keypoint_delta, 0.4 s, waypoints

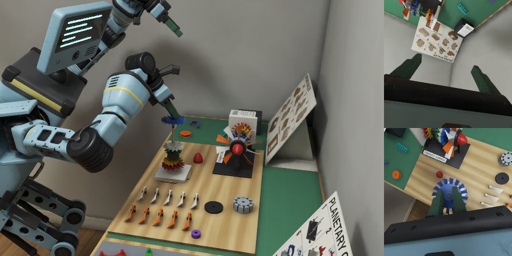R -52 464 1203, 48 85 23, 42 1 -91, 20. L -51 236 1483, 70 71 8, -11 0 99, 110. Base. Camera 1503, 1 39 92, 100 -2 0

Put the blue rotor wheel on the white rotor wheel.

R500506501508500481491500517 L500500500 B500500500
